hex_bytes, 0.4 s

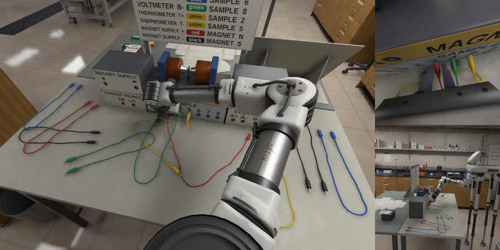R -75 550 553, 12 85 51, 98 -1 -20, 22. Base. Head 12 49. Camera 595, 0 75 66, 100 0 0

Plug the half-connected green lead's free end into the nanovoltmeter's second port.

7F87D46FC8097FA827CBC7FC7FF800800800
